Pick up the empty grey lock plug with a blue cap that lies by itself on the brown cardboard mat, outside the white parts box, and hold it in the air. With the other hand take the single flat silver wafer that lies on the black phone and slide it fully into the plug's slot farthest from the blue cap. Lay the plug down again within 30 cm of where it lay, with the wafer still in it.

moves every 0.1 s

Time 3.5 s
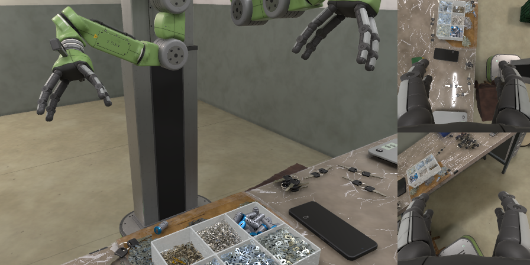C522 R427560441520566428403524495126t518426647i518574647m482574647r482426647e476543525 L567528422463589474443500582126t518574647i518426647m482426647r482574647e560503503

R500499501 L500499501
hold
R499500501
R499500501
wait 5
R500500500
R501501496498499499500t500506500i500494500m500494500r500506500 L501500502500500499500
R504502491497498497500t500512500i500489500m500489500r500511500 L502500504499501498500
R508504481494496494500t500511500i500489500m500489500r500511500e487509500 L505500507499502496500
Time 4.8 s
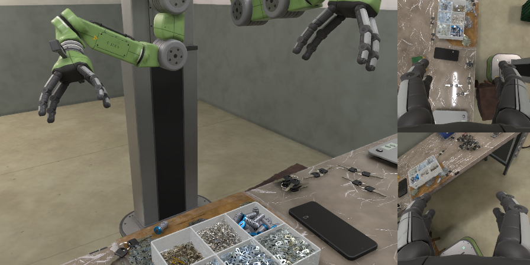C522 R427560440521565427403525494123t518430647i518570647m482570647r482430647e475544526 L567528423463589474443501582126t518574647i518426647m482426647r482574647e559503503

R513505471492495491500t500509499i500490499m500490499r500510499 L509499509499502494500
R518507462490494489500t500506500i500489500m500489500r500511500 L512500511499503493500
R522506457488494488500t500505500i500489500m500489500r500511500 L513499511499503492500
R525506457487494486500t500505500i500488500m500488500r500512500 L513501512499503492500
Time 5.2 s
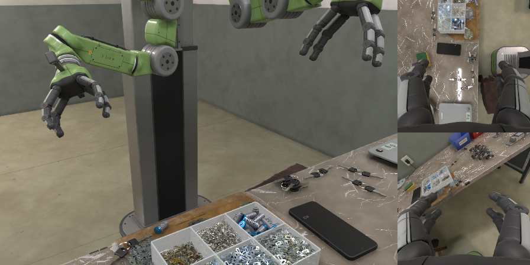C522 R435563424536550421409537482094t518443647i518553647m482553647r482447647e466549525 L572529427471592473447508585126t518574647i518426647m482426647r482574647e559504506

R527504458488495486500t500507500i500489497m500489497r500511497 L514501512498504492500
R531503459488497486500t500508499i500489492m500489492r500511492 L514501512498504491500
R534502461488499486500t500508500i500487486m500487486r500513486 L514500512499503491500
R537502464489501485500t500509497i500488487m500488487r500512487 L514500513499503491500
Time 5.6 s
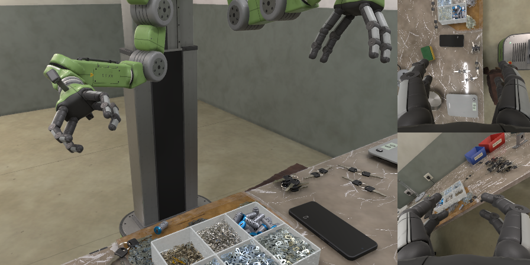C522 R447564406548528417419550470069t518452646i518537639m482537639r482463639e458553523 L578529431481594472453517587126t518574647i518426647m482426647r482574647e558505509

R539501467490502485500t500509493i500489492m500489492r500511492 L514500513499504492500
R543500470491504485500t500509490i500490497m500490497r500510497 L514501513499504492500
R545500473492506486500t500511487i500490499m500490499r500510499 L514501513499503491500
R547500476494508486500t500511491i500495500m500495500r500505500 L514501512498503491500
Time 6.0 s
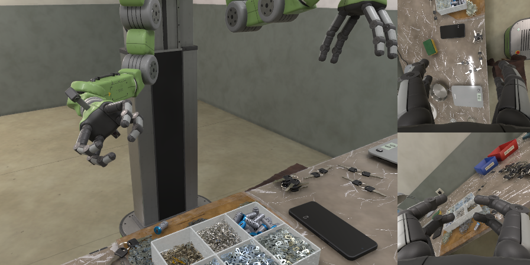C522 R464564392548508412428561466042t518466635i518524631m482524631r482476631e452555522 L585530436491595471460524589126t518574647i518426647m482426647r482574647e558507513

R548501478496509487500t500509495i500495500m500495500r500505500 L514500512498503492500
R549501479499510488500t500506499i500495500m500495500r500505500 L514500512499504492500
R549501480503510489500t500505500 L514501513499504491500
R546500482506510490500t500507500 L513501512499503492500
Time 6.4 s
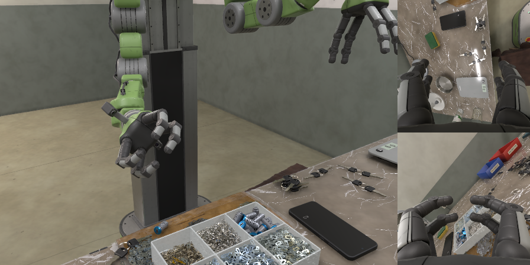C522 R481564383538499407435571473028t518475631i518519631m482519631r482481631e447557516 L590530439500595469467529590126t518574647i518426647m482426647r482574647e557510517

R544498484507510491500t500506500e502488483 L512501511499503493500e497504510
R544497485509510492500t500505500 L512500511499503493500
R548500484514510493500t500500499i500498499m500498499r500502499 L513501512498503492500
R549498486516509494500t500502498i500494497m500494497r500506497 L514501512498503491500
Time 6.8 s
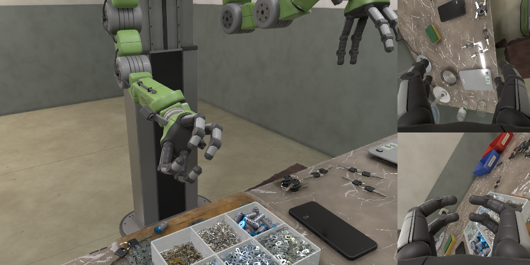C522 R501564374523507403443582493019t518482631i518517631m482517631r482483631e451553503 L597530444510594466475535590126t518574647i518426647m482426647r482574647e556512521

R545498489517509494500t500501500i500501500m500501500r500499500 L514501512499503491500
R541498492518508495500i500502501m500502501r500498501 L514501512499503491500
R537498494519507496500 L514501513499503492500
R534497497519506497500 L513501512499503492500
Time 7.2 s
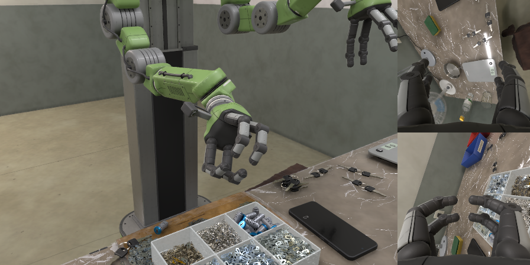C522 R517564370514526404449585516017t518483630i518516630m482516630r482484630e463545490 L603531448519591464483539590126t518574647i518426647m482426647r482574647e555516526

R531497499519505497500 L511500511499503493500
R529497501520505497500 L508500508499503494500
R527497502520504497500 L505500506
R525497504520503498500 L503500503499500498500
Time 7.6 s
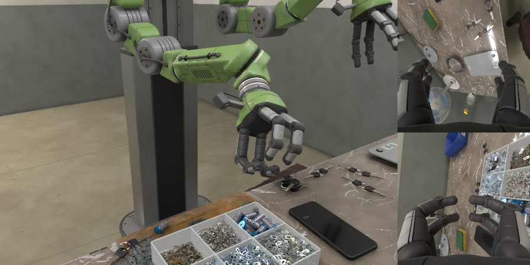C522 R531564370508553416456578545018t518483631i518517630m482517630r482483630e474536480 L607531452525589461491542590126t518574647i518426647m482426647r482574647e555519529

R524497506521502498500 L501500502
R523496508521502498500
R521496509520502498500
R520496511520501499500
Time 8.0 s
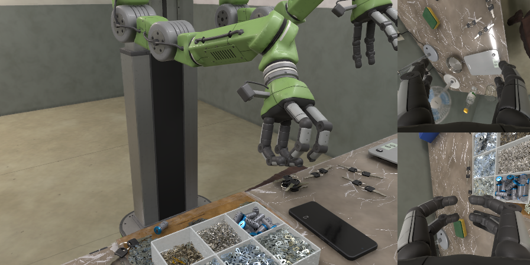C522 R541564373508574434460563567018t518483631i518517630m482517630r482483630e483525471 L608532452526588461491543590126t518574647i518426647m482426647r482574647e555520529

R519495512520500499500
R518494513521500499500
R517495514521500498500e517459478 Le501501499
R516494516520499498500e516464478
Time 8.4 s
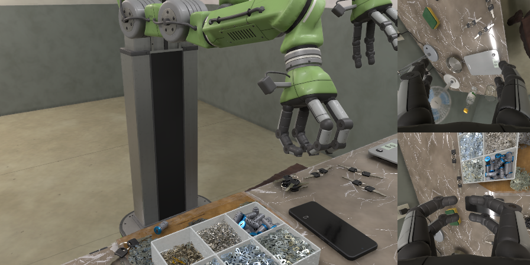C522 R549563379509590458462542582018t518483631i518517630m482517630r482483630e491511462 L608532452526588461491543590126t518574647i518426647m482426647r482574647e555520529

R514493518520499499500e516475479 Le500497500
R513493520520499499500e516482480
R513489521520499499500
R510490522519499499500
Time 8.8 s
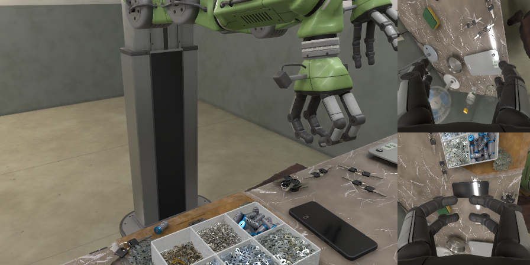C522 R555561386511598481461522590018t518483631i518517630m482517630r482483630e497502454 L608532452526588461491543590126t518574647i518426647m482426647r482574647e554520529

R508488520517499499500
R505491516513499499500
R502493511509499499500
R500496507505500500500
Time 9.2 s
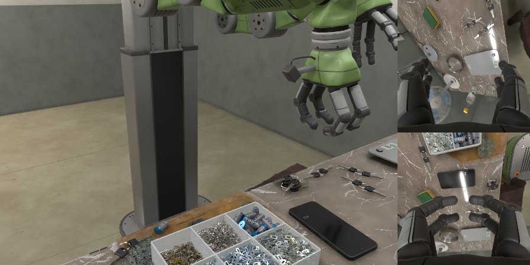C522 R559557394513599504460502592018t518483631i518517630m482517630r482483630e500493450 L608532452526588461491543590126t518574647i518426647m482426647r482574647e554519529

Re501512498
hold
hold
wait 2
R498499502
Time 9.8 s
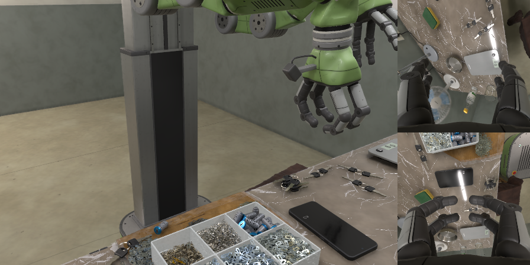C522 R559556394512599506460500592018t518483631i518517630m482517630r482483630e500494449 L608532452526588461491543590126t518574647i518426647m482426647r482574647e554519529

R497499503 L498498501
hold
Re499508500 L498499502
hold
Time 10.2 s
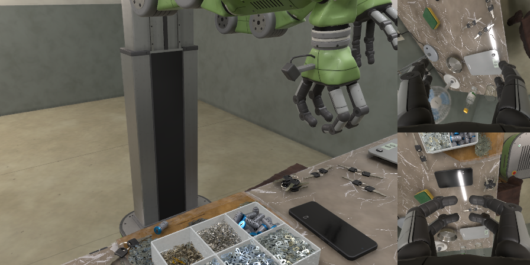C522 R559556395512599505460500592018t518483631i518517630m482517630r482483630e500495450 L608531452526588461491543590126t518574647i518426647m482426647r482574647e554519529

hold
hold
R498502501e500507499 L499503500
R498508501e500513499 L499508500
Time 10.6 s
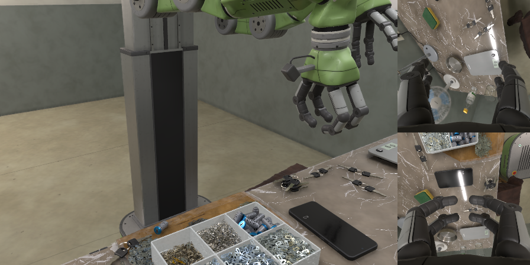C522 R558557395512599505460500592018t518483631i518517630m482517630r482483630e500496450 L608533452526588461491543590126t518574647i518426647m482426647r482574647e554520529

R498516501e501518499 L499516501
R499521501e501520499 L499520501e500518500
R499527502e501526499 L499527501e500524500
R499530502e501528499 L499530501e500528500
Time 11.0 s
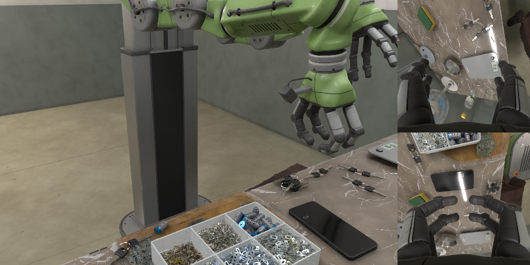C522 R558567395512599506460500592018t518483631i518517630m482517630r482483630e500506450 L608542452526588461491543590126t518574647i518426647m482426647r482574647e554528530

R499530501e500527499 L499531501e500529500
R499526501e500524499 L499526501e501525499
R498523501e500523499 L499523501e501524498
R498522501e500523499 L499523501e501523498
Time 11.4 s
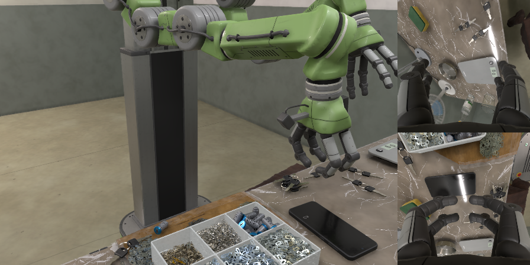C522 R558579395512599506460500592018t518483631i518517630m482517630r482483630e500517450 L608554452526588461491543590126t518574647i518426647m482426647r482574647e554539530

R498522501e500522499 L499522501e501522498
R499521502e501521499 L499521501e501522498
R499521502e501521499 L499520500e502522498
R499522502e501522499 L499522500e501522498
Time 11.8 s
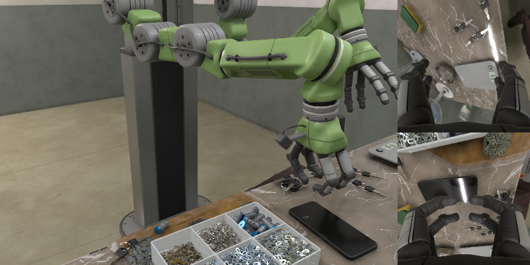C522 R558587395512599506460500592018t518483631i518517630m482517630r482483630e500526450 L608562452526588461491543590126t518574647i518426647m482426647r482574647e554549530

R499520501e500520499 L499520501e501521498
R499515501e500517499 L499515501e502518498
R499508501e500511499 L499508501e502511497
Re500505498
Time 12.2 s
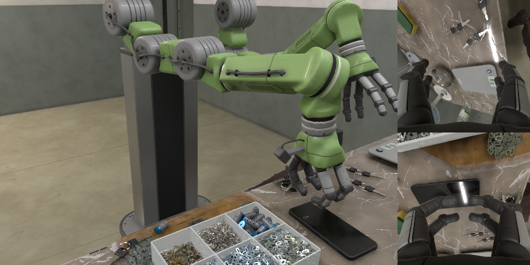C522 R559594395512599506460500592018t518483631i518517630m482517630r482483630e500534450 L608569452526588461491543590126t518574647i518426647m482426647r482574647e554556529

R498499501
R498499501
hold
hold
R499501501
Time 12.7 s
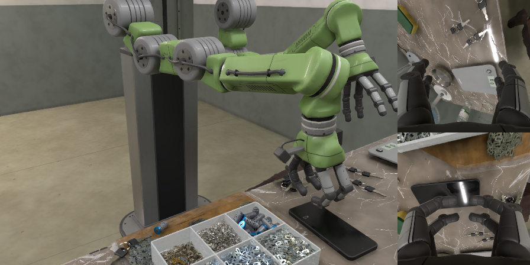C522 R558594395512599506460500592018t518483631i518517630m482517630r482483630e500534450 L607568452526588461491543590126t518574647i518426647m482426647r482574647e554556529

R499504501500499499500
R499508501500498499500
R499511502500497500500
R499512502500497500500
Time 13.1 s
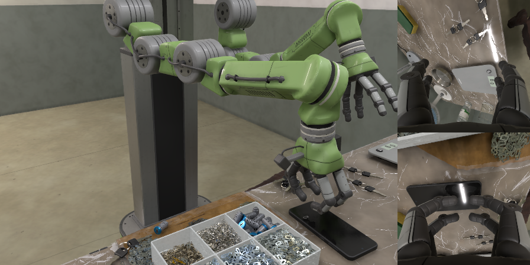C522 R559597395512599506457500590018t518483631i518517630m482517630r482483630e500535450 L607568452526588461491543590126t518574647i518426647m482426647r482574647e554556529

R499513502
R499511501500499499500
R499508501
R499506501
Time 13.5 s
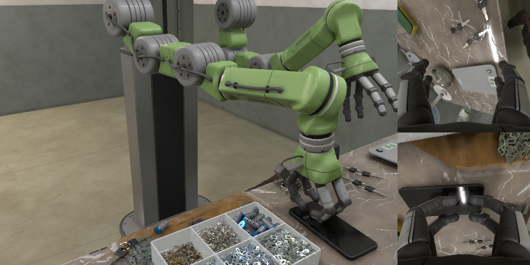C522 R559601395513599506456500590018t518483631i518517630m482517630r482483630e500537449 L608568452526588461491543590126t518574647i518426647m482426647r482574647e554556529

R498505501
R498503501
hold
R499500502
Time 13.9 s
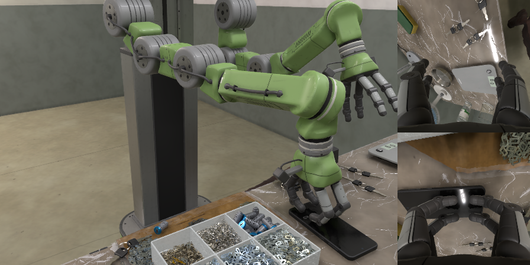C522 R559603395513599506456500590018t518483631i518517630m482517630r482483630e499538449 L607568452526588461491543590126t518574647i518426647m482426647r482574647e554556529

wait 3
R499500501
hold
R499501501
hold
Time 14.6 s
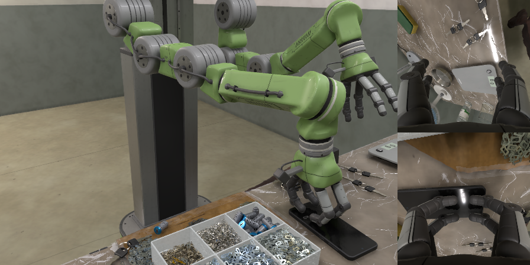C522 R559604395513599506456500590018t518483631i518517630m482517630r482483630e500538449 L607568452526588461491543590126t518574647i518426647m482426647r482574647e554556529

hold
R498501502
hold
hold
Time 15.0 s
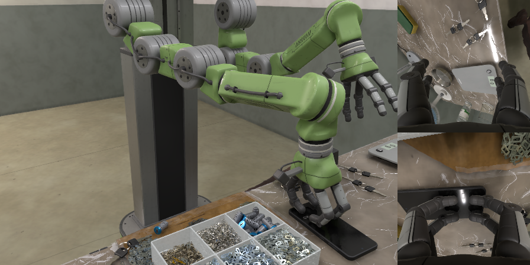C522 R559604395513599506456500590018t518483630i518517630m482517630r482483630e500539450 L607568452526588461491543590126t518574647i518426647m482426647r482574647e554556529

R499500501
hold
hold
R499500501t500505500i500495500m500495500r500505500
R500500501
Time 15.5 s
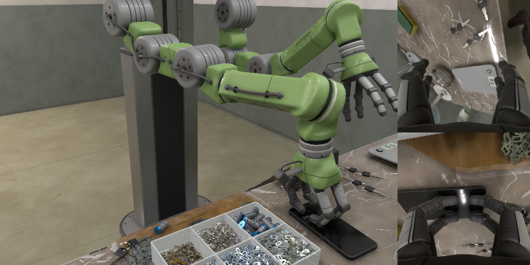C522 R559604395513599506456500590017t518483630i518517630m482517631r482483630e500538449 L607568452526588461491543590126t518574647i518426647m482426647r482574647e554556529

R501500501500501500500t500505500m500495500r500505500
Ri500496500m500495500r500505500
R499500502t500502501i500496501m500495500r500505500
Rt500503501i500496501m500495500r500505500
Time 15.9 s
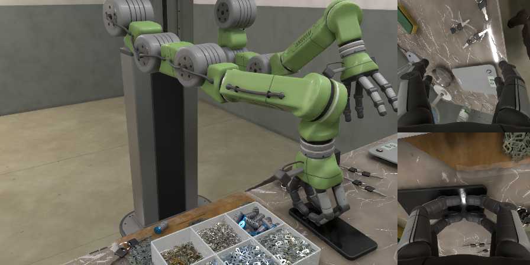C522 R559604395513599506457500590004t518489630i518510630m482509631r482491631e500538449 L608568452526588461491543590126t518574647i518426647m482426647r482574647e554556529

Rt500503501i500496501m500495500r500505500
R499501501t500504500i500495500m500496500
Rt500499500i500499500m500499499r500501499
Rt500501498i500496497m500496497r500504497
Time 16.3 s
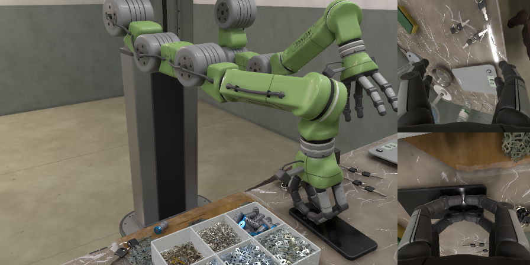C522 R559604395513599506457500590000t518492631i518508631m482507631r482493631e500538449 L607568452526588461491543590126t518574647i518426647m482426647r482574647e554556529

Rt500502498i500494496m500495496r500505496
Rr500506497
Rt500503499i500495498m500495497
R498500501m500496498r500504498
